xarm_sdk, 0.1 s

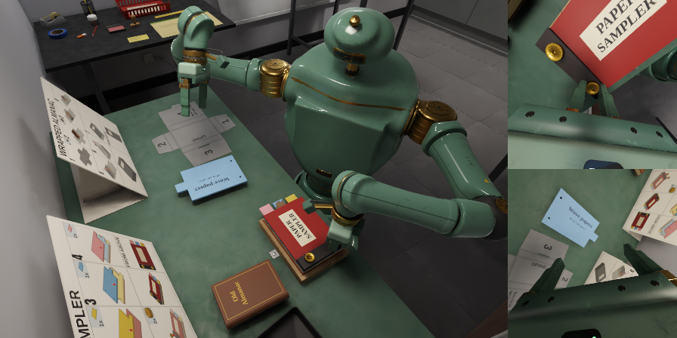R 396 -352 266, 41 11 -91, 87 25 42, 110. L 486 128 76, 0 -1 -100, -100 -8 0, 24. Base. Camera 926 138 773, -59 -33 -74, -49 87 0
right.set_servo_cartesian([395.5, -351.7, 265.8, 154.9, 0.0, 105.8])
right.set_gripper_position(850)
left.set_servo_cartesian([486.3, 128.4, 75.8, 179.7, -0.3, -85.2])
left.set_gripper_position(183)
base.move(0.0, 0.0, 0.0)

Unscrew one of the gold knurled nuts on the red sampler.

right.set_servo_cartesian([395.4, -351.9, 265.6, 155.0, 0.0, 105.8])
left.set_servo_cartesian([485.8, 127.6, 75.3, 179.6, 0.0, -57.3])
left.set_gripper_position(0)
base.move(-0.1, 0.0, 0.0)
